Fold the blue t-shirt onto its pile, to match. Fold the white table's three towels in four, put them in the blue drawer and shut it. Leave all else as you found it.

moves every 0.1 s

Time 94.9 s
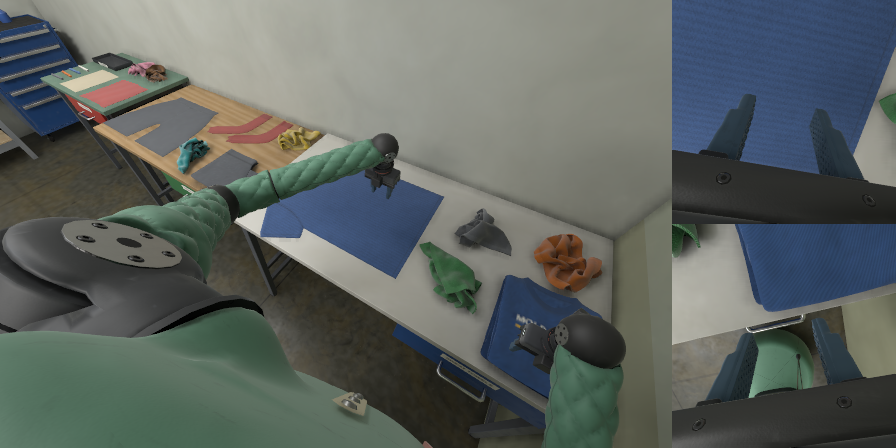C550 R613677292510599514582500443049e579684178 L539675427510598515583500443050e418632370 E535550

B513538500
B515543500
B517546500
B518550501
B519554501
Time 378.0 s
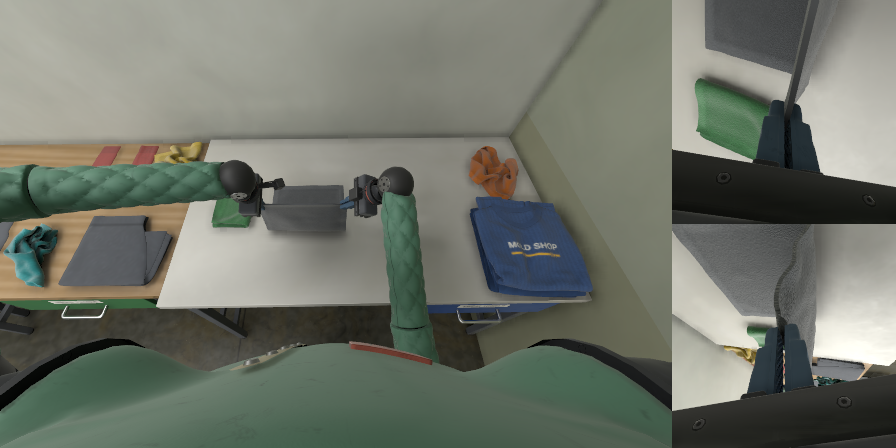C559 R505672372442578525501531405004e552685242 L443672369500595530501530405003e332585304 E500558

R499494529488500500500 L500494527488500500500
R499501529488500500500 L499502528488500500500
R500508527489500500500 L500509526489500500500
R500513526489500500500 L500513525489500500500e518503522
R500516525490500500500 L500516523490500500500e520503523
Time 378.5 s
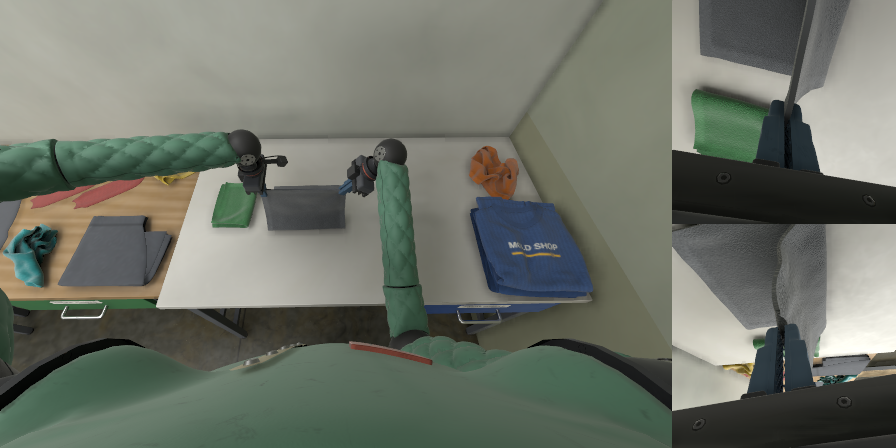C559 R504676386442581507501510400004e548681264 L442676383501600510501510400003e339584313 E500558

R500518524490500499500e507491535 L500518522490500501500e521507521
R500520522490500499500e520491536 L500520521490500501500
R501521522491501500500e516490535 L500521521490500500500
R501521522491501500500 L500520521491500500500
R499520522491500500500 L500520521490500500500
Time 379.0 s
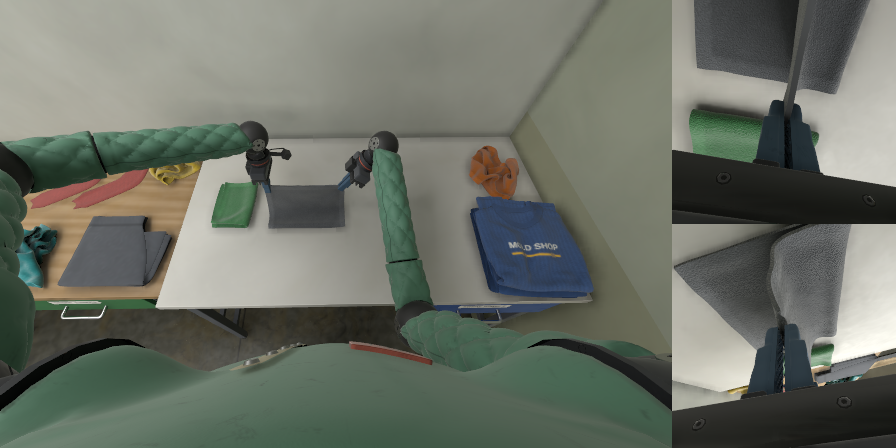C559 R503688399443582493501492400004e552676280 L441688395500600492500492400003e348588322 E500558

R499520522491500500500 L500520520491500500500
R500521522491500500500 L499521520491500500500
R500522521492500500500 L500522519492500501500
R500522520492500500500 L501522519492500501500
R501523519492500500500 L501522518492500500500
